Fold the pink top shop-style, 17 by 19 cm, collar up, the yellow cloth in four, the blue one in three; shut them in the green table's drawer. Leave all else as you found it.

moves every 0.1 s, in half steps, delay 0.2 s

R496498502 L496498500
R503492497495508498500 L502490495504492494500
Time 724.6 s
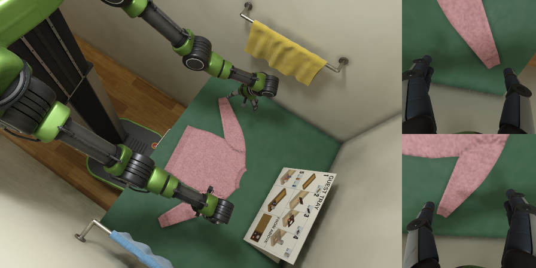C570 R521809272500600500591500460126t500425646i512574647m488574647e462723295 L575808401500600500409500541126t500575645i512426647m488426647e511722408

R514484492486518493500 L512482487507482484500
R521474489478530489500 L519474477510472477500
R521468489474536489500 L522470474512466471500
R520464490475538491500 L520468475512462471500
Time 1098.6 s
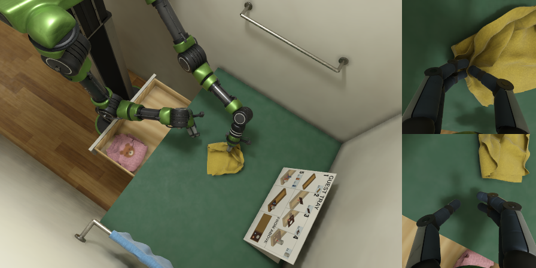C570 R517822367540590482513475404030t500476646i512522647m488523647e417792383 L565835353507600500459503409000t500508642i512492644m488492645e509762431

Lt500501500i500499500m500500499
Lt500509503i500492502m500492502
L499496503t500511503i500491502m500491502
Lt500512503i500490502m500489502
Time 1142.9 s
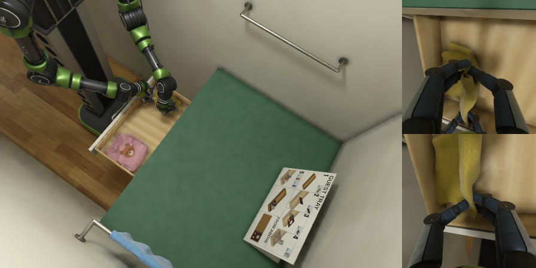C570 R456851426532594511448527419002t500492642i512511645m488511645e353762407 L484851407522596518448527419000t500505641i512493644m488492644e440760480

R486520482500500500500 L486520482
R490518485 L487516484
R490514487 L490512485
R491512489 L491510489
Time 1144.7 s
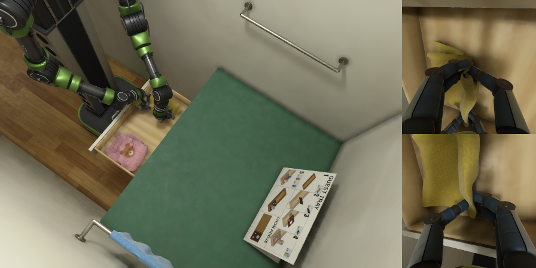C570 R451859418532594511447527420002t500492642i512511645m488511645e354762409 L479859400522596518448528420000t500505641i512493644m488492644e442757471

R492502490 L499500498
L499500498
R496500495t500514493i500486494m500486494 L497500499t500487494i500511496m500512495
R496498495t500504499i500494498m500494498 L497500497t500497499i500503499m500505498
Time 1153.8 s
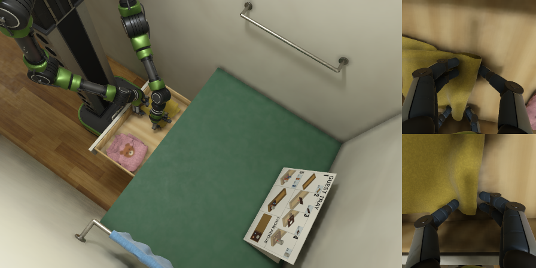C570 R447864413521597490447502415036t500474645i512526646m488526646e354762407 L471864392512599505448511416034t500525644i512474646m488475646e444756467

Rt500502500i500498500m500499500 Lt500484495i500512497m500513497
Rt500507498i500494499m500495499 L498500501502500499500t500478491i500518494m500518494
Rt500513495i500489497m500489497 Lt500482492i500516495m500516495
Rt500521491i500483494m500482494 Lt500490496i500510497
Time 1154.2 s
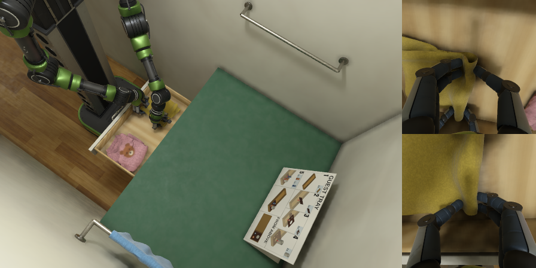C570 R447864413521597490447502415024t500480644i512521646m488521646e354762407 L471864392512599506448512416012t500513641i512483644m488483644e444755467

R498500501t500518492i500484495m500484495 L497498499502498499500t500495500i500506500m500506500
Rt500512496
Rt500509497i500490497m500492498 L497500499503500497500m500506499
Rt500511496i500489496m500491497 L498500501t500494498i500507498m500507498
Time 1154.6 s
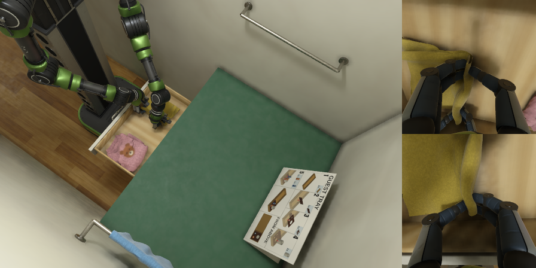C570 R447864413521597490447502415003t500492640i512512643m488510643e354762407 L471864392513599507448513416002t500507640i512488643m488489643e444755466

Ri500488496 L498500501503500497500t500494498
Rt500513494i500487495m500489496 Lt500492497i500508497m500508497
Rt500514493i500485495m500488495 L500500500504500498500t500488495i500511496m500512496
R498498501t500515493m500487495 L500500500504500498500t500487494i500513495m500513495
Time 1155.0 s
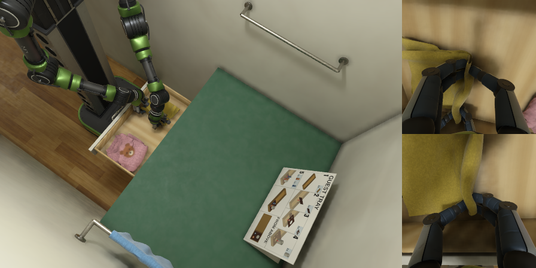C570 R446864413521597490447502415002t500492641i512512644m488510644e354762407 L471864392514599509448515416002t500507641i512489644m488489644e443755465

Ri500485494 L500500500506500498500t500486493i500514494m500515494
L500500500505498496500t500485492i500515494
Rt500516492i500484493m500487494 L499500498507498495500
L497500499507498495500
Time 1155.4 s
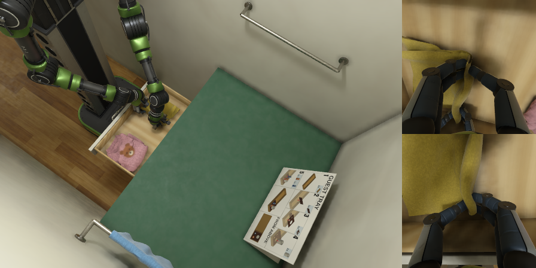C570 R446863413521597490447502415002t500492641i512512645m488510644e354762407 L471864392515598511448517416001t500507641i512489644m488489645e444754464

hold
hold
hold
hold
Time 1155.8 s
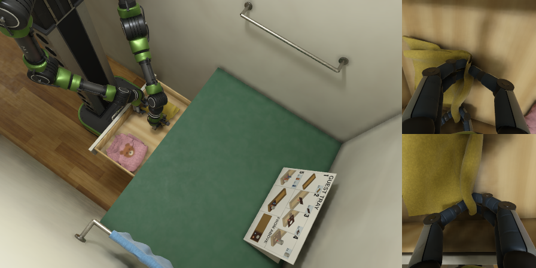C570 R446863413521597490447502415002t500492642i512512645m488510644e354762407 L471864392517597515450522416001t500507641i512489645m488489645e444753462

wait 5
R499498503502500499500 L501498502
R499496503 L501496502498502501500
R499490503504502498500 L502492504498504501500
R502484504504504498500 L502486506496504502500
R502476504505506496500 L504478509497506503500
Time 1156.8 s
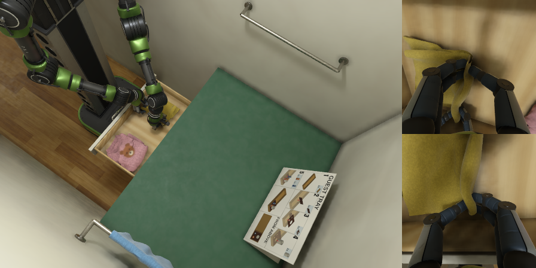C570 R446863413521597490447503415002t500492642i512512645m488510644e354762407 L471864392518597515449522417001t500507641i512489645m488489645e444753462

R502470506505508496500 L505472511495508504500m500515493
R502466504507510495500 L506464510495510504500
R504460505509510494500 L505460511495510504500
R502456504510510492500 L504456509493512505500
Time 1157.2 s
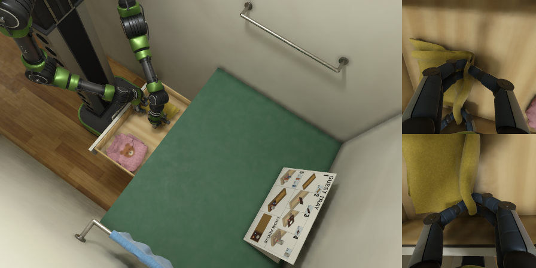C570 R447860413522597492445506417002t500492642i512512645m488510644e351761407 L472861392517598512446520418001t500507641i512489645m488489645e442756466

R499454503508510493500m500486494 L503456507493512505500
R498454501 L500454506493508505500
R498452501498502501500 L502452504493502503500
R499450498495498504500 L499452503493498505500
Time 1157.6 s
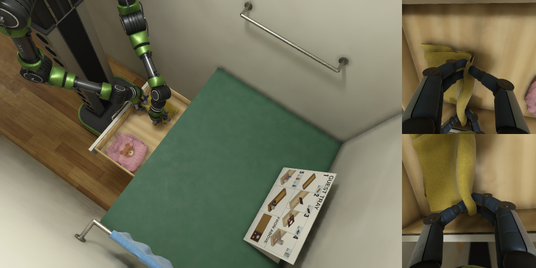C570 R447854414525597496441511420002t500492642i512511645m488510644e347760408 L472855394515598509442516420001t500507641i512489645m488489645e441758473

R497450497493496505500 L498450501493498505500
R496450495493496505500 L497450499493496505500
R493450494493496505500 L497450497493496505500
R493450492493496505500 L497452497493496505500
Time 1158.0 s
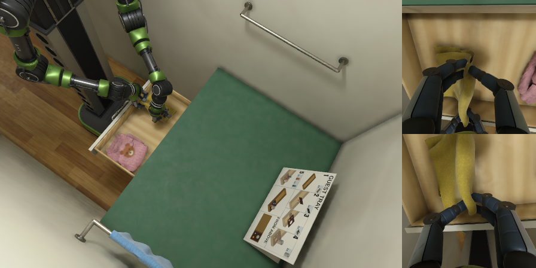C570 R447845413524597494440511421002t500492642i512511645m488510644e344759408 L472846394512599504440511421001t500507641i512489645m488489645e439760478

R492452490493496505500 L497452497493496505500
R492454490493496505500 L496454495493496505500
R491456489493498505500 L495454493495496504500i500515494
R489456483493498505500 L492456490495496504500
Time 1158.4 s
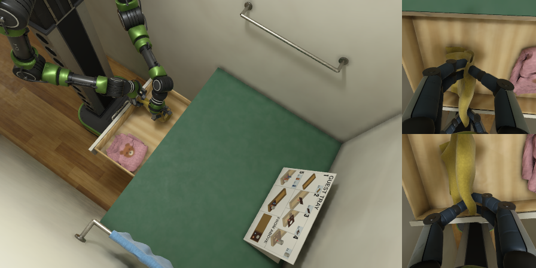C570 R446837412522597491442506419002t500492642i512511645m488510644e341759408 L472838393509600500441506419001t500507641i512489645m488489645e438761481

R485456480495498504500 L490454485495496504500
R483456474495496504500 L485456480495498504500
R480460472494496502500 L483456474494498502500t500484492m500515494
R478466468494496502500 L479462470494498502500
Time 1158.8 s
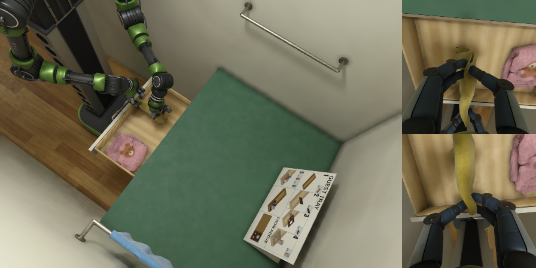C570 R445831409520597489443502418002t500492642i512511645m488510644e339758409 L471832392507600498443502418001t500507641i512489645m488489645e437761482

R477472466494498502500 L478468468494496502500i500515493
R477480466495498504500 L476478467495496504500m500516493
R476490467493498505500 L478486468493496505500
R476496469 L479494470
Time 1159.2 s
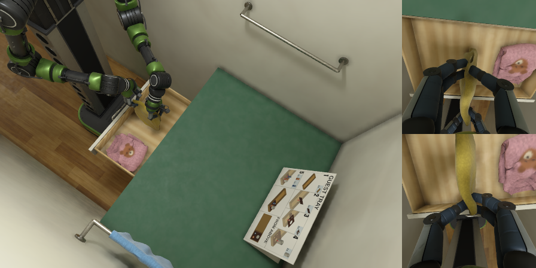C570 R441824404518597486445499417002t500492642i512511645m488510644e337757413 L468824386505600495444499417001t500507642i512489645m488489645e437761481

R479502470494496502500 L480500472494498502500
R481504475 L481504475494498502500
R485504478496498502500 L485506480
R488504486 L490504485
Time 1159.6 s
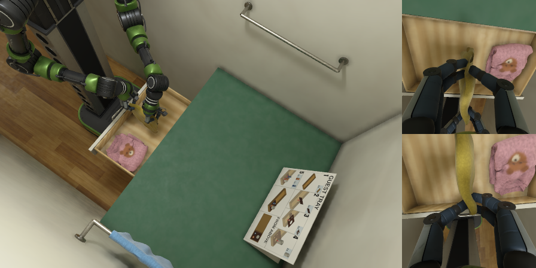C570 R437823398517597484446495416002t500492642i512511645m488510645e336756416 L464823381503600492446495416001t500507642i512489645m488490645e437760479

R492502490496500502500 L492502490498500501500
hold
R497500499
hold
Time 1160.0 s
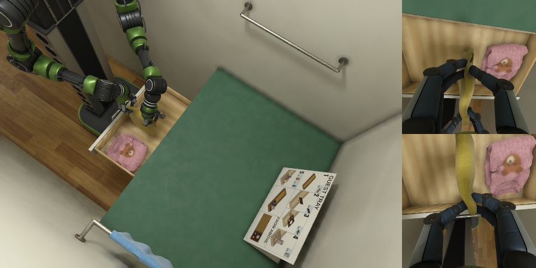C570 R435824395516597483447494416002t500492642i512511645m488510645e336756418 L462824378503600491447493416001t500507642i512489645m488490645e437760477

hold
hold
hold
hold
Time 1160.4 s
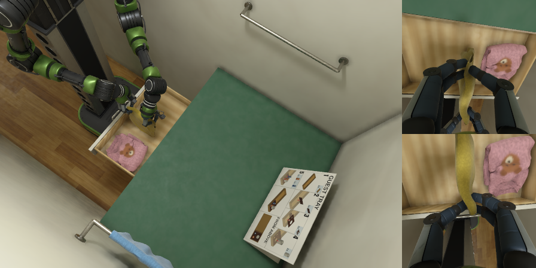C570 R435824394516597482447493416002t500492642i512511645m488510645e336756418 L462824377502600490447493416001t500507642i512489645m488490645e437760477

hold
hold
hold
hold
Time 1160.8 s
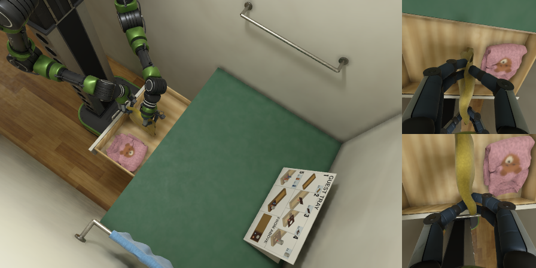C570 R435824394516597482447493416002t500492642i512511645m488510645e336756418 L462824377502599490447493416001t500507642i512489645m488490645e437760477

hold
hold
hold
hold
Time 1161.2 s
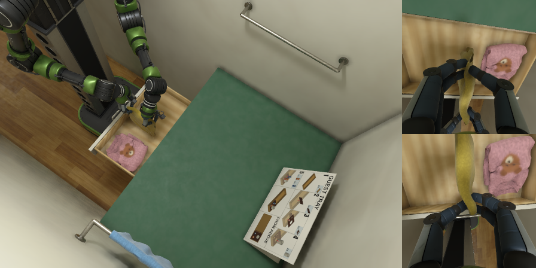C570 R435824394516597482447493416002t500492642i512511645m488510645e336756418 L462824377502599490447493416001t500507642i512489645m488490645e437760477

hold
hold
hold
hold
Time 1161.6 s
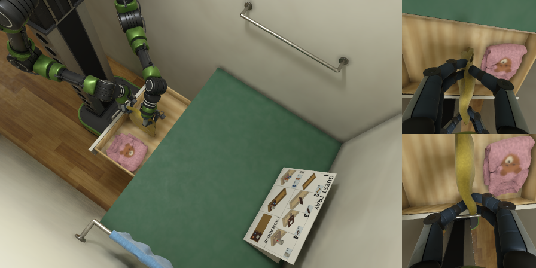C570 R435824394516597482447493416002t500492642i512511645m488510645e336756418 L462824377502599490447493416001t500507642i512489645m488490645e437760477

hold
hold
hold
R499500503 L499500503
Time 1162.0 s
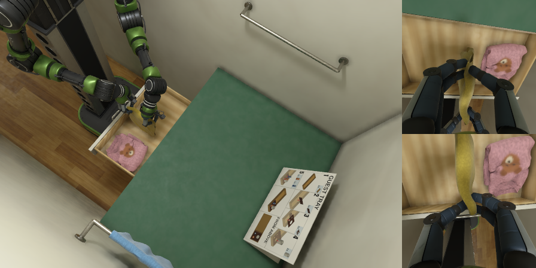C570 R435824394516597482447493416002t500492642i512511645m488510645e336756418 L462824377502599490447493416001t500507642i512489645m488490645e437760477

R499502503 L499502503
R499506503 L499506503
R500510504 L502510504
R502516506 L502514506498500501500
R503518507498500501500 L503518507
R504522509 L502522510498500501500
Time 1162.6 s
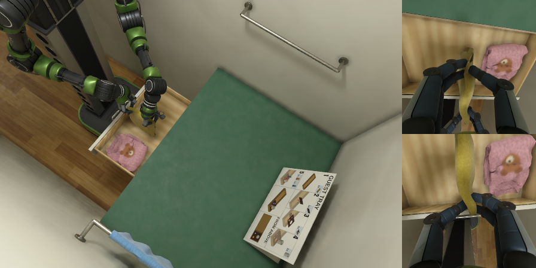C570 R435825394516597482447493416002t500492642i512511645m488510645e337756418 L462825378502599490447493416001t500507642i512489645m488490645e437760477

R505524513 L505524511496500502500
R507524517498500501500 L507524517
R509524522496500502500 L511524521496500502500
R513522527496500502500 L513522527
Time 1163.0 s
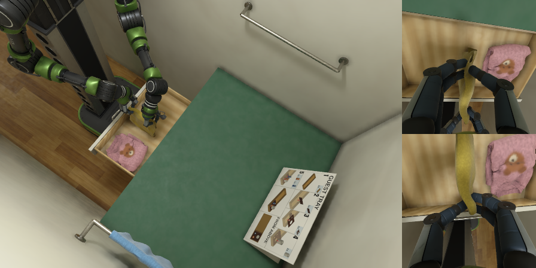C570 R436828395515597481447492416002t500492642i512511645m488510645e337757417 L463828378502599490447492416001t500507642i512489645m488490645e437760478

R517520530497500503500 L517522530497500503500
R520518533 L518520534
R521516535496500502500 L520518533496502502500
R519516536 L519516536496502502500
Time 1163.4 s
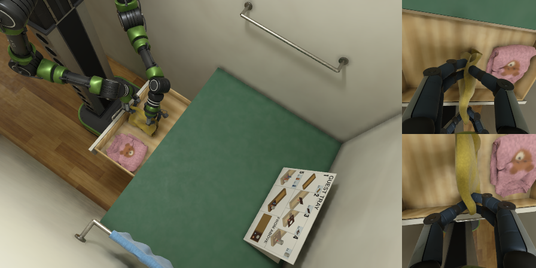C570 R438832399514597480447490416002t500492642i512511645m488510645e338758413 L465832382501599488447490416001t500507642i512489645m488490645e437760480

R519514536496502502500 L518514534
R519514536 L519514536496500502500
R519512536 L520512533
R519514536498500501500 L520514533496500502500
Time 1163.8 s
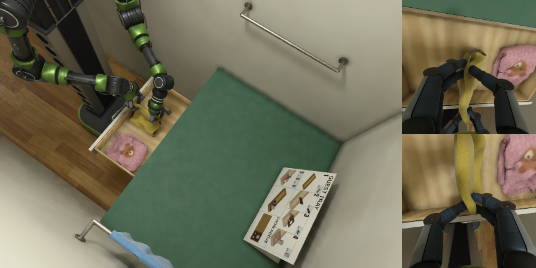C570 R442836405513597478446488416002t500492642i512511645m488510645e341759408 L469836388499599486446488417001t500507642i512489645m488490645e437761483

R521512535496500502500 L518514534
R518514534 L518514534499502503500
R520512533 L518514534498502501500
R518516534498500501500 L519516531
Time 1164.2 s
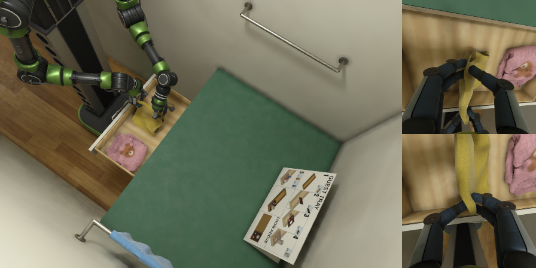C570 R445838410512596476446486417002t500492642i512512645m488510645e346760405 L472838393498599484446486417001t500507642i512490645m488490645e437762486

R517516532 L517518532498500501500
R517520532498500501500 L517520532
R517520530 L517520530
R517522530 L517522530498500501500
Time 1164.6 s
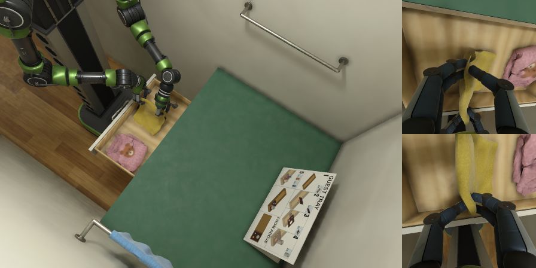C570 R448841415511596475446485417002t500492642i512512645m488510645e350761404 L475841398498599483446484417001t500507642i512490645m488490645e437762488

R517522530 L516524528
R516524528498500501500 L516524528
R517524530 L516524528
R516526528 L516524528
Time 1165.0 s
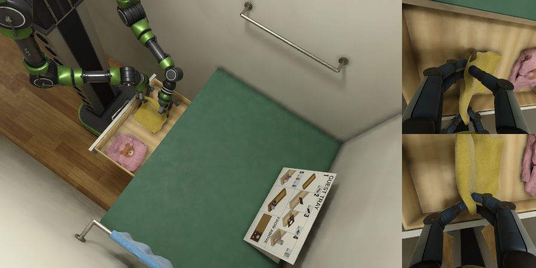C570 R451844420510596474446484417002t500492642i512512645m488510645e355762403 L478845403497598482446483417001t500507642i512490645m488490645e437762489

R516524528 L516524528498500501500
R516524528 L516524528
R516524528 L516524528
R514524529 L515524526
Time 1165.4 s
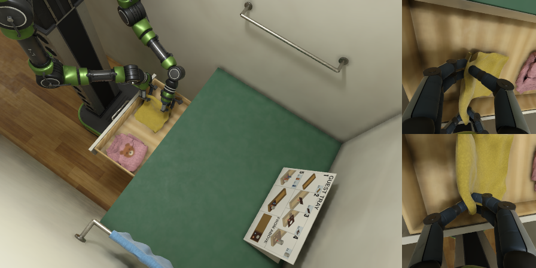C570 R454849425510596473446483418002t500492642i512512645m488510645e361763404 L481849407497598482446483418001t500507642i512490645m488490645e438762489

R513524527 L515524526
R512524525 L514524524
R512522523 L512520523
R512518519 L510518520
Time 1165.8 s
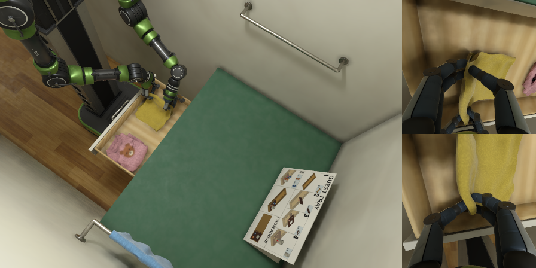C570 R457853429510596474446483418002t500492642i512512645m488510645e366763405 L484853412496598481446482418001t500507642i512490645m488490645e440762489

R509516518 L509516518
R508514514 L508514514
R505510511 L506510510
R503508507 L503508507
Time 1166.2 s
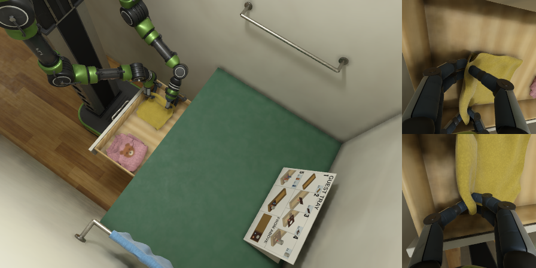C570 R459856432510596474446483418002t500492642i512512645m488510645e370763406 L486857415496598481446482418001t500507642i512490645m488490645e441762489

R502504506
L499502503
L499500503
hold
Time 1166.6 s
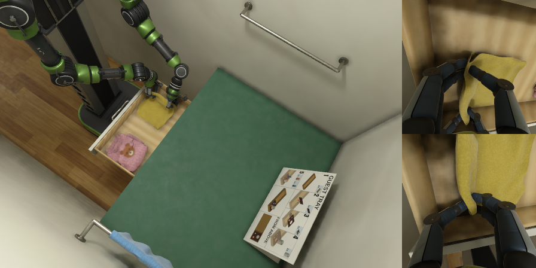C570 R460858434510596474446483418002t500492642i512512645m488510645e372763407 L487858416496598481446482418001t500507642i512490645m488490645e442761489

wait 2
R499498503 L499498503502500499500
R500496504502500499500 L500496504504500498500
R503494507506500498500 L502494506505500496500
R504492509507500495500 L504492509507500495500
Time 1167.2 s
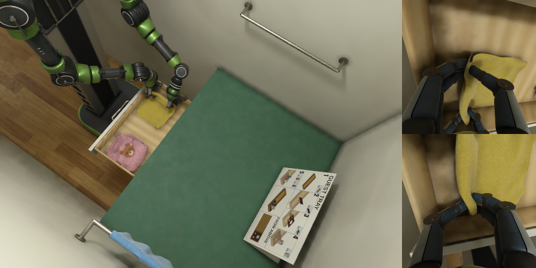C570 R460858434510596474446483418002t500492642i512512645m488510645e373763407 L487858417497598482446483418001t500507642i512490645m488490645e442761489

R504490509507500495500 L505490511507500495500
R505490511507500495500 L505490511507500495500
R505490511507500495500 L506490510507500495500
R505492511507500495500 L506490510507500495500
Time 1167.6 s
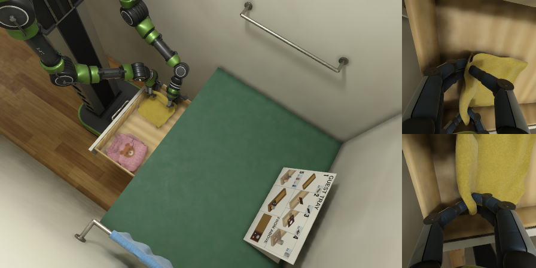C570 R461857436512597477446487417002t500492642i512512645m488510645e372763407 L488857418499599485446487417001t500507642i512490645m488490645e441762490

R504492509507500495500 L506492509507500495500
R503494507 L503492507m500515493
R502496504504500498500t500510496i500489496m500491496 L500494504504500498500t500489495i500510496m500510496
R498496501t500498501i500499500m500501500 L498496501t500502501i500500499m500500499
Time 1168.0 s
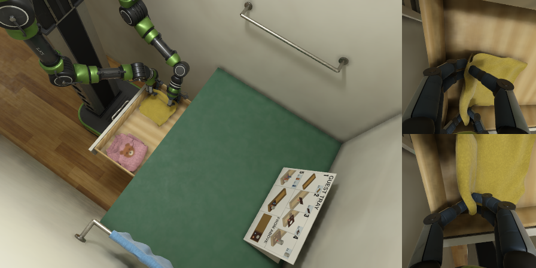C570 R462856437514597480445491417002t500492642i512512645m488510645e371763407 L489856420501599489445491417001t500507642i512489645m488490645e440762490

Rt500489504i500506502m500508502 L497496499t500511503i500493501m500493501
R497496497t500488503i500507501m500509502 L497496497t500512504i500492502m500492502
Rt500487503i500509501m500510502 Lt500513503i500491502m500490502
R497496497t500494501i500505501m500505501 L497498497t500507501m500494501
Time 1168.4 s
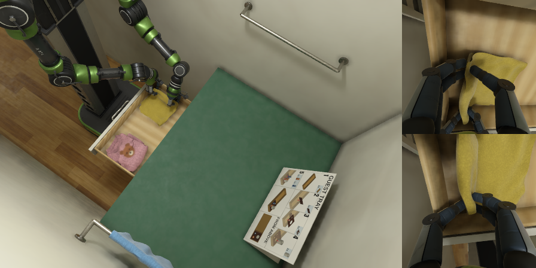C570 R462855438515597482445493417011t500486644i512514646m488513646e371763407 L489855420502599490445493417009t500513644i512487645m488487645e439762491

Rt500497500i500504500m500504500 L497498497t500504500i500496500m500496500
R497496497t500498500i500503500m500503500 L497496497t500503500i500496500m500497500
L497496497
R497496497m500502500 Lm500498500
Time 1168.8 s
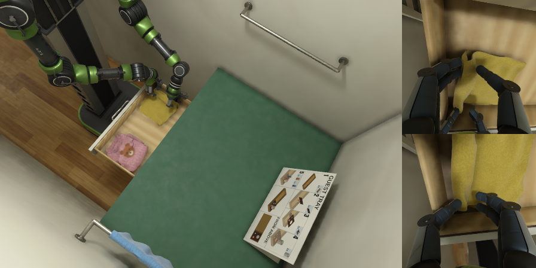C570 R462855437515597482445493417026t500478646i512520647m488520647e370763406 L489855420502599490445493417025t500522646i512480647m488480647e439762490

R498494501 L498494501
R499492503 L499490503
R502484506 L500484506
R503476507 L501476508
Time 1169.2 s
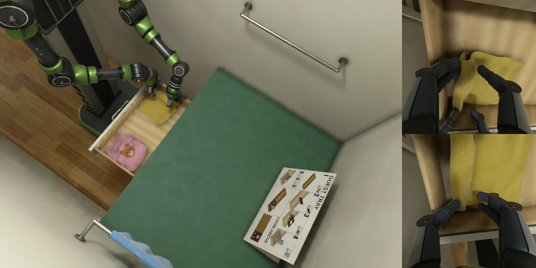C570 R462854437515597482445493417030t500476646i512523647m488523647e370763406 L489854419502599490445493417030t500524646i512477647m488477647e439762490

R504468509 L504466509
R503460507 L503460507
R500456506 L502454504
R498452501 L499452503
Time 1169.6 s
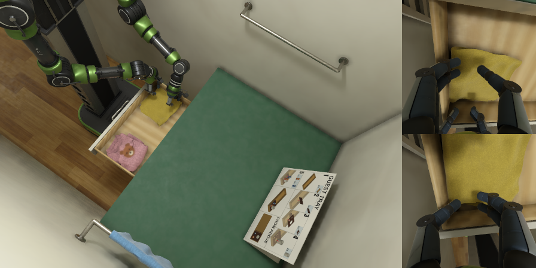C570 R463850438515597482445493417030t500476646i512523647m488523647e369763406 L489850420502599490445493417030t500524646i512477647m488477647e438762492

R497450499 L497450499
R497450497 L497450497
R496452495 L496452495
R495454493 L495454493
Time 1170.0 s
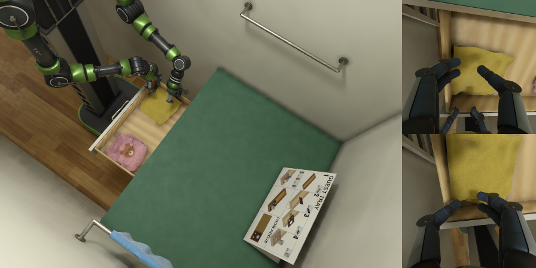C570 R463842438515597482445493417030t500476646i512523647m488523647e367763405 L490843421502599490445493417030t500524646i512477647m488477647e435763494

R492456490 L494456490
R491456489 L494456485
R487458484 L492456480
R486458482 L490458476
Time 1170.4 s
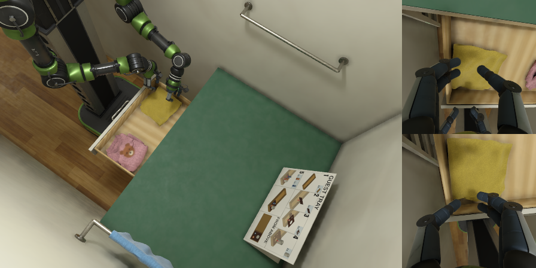C570 R462835437515597482445493417030t500476646i512523647m488523647e364763404 L489835419502599490445493417030t500524646i512477647m488477647e434763495

R484460476 L489460472
R481462473 L490462470
R481462469 L488462466
R478466468 L488464464
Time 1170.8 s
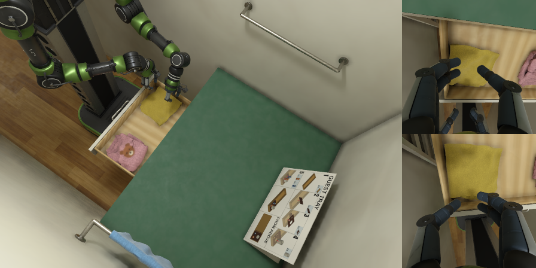C570 R460828434515597482445493416030t500476646i512523647m488523647e361763403 L488828415502600490445493416030t500524646i512477647m488477647e434763495

R480470472 L488468464
R481474475 L489474468
R485482480 L493482477
R490486487 L494488485
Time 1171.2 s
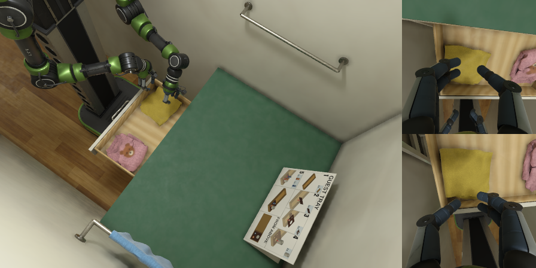C570 R457823429515597482445493417030t500476646i512523647m488523647e356762403 L486823410502600490445493417030t500524646i512477647m488477647e435763493

L497492493
hold
hold
hold
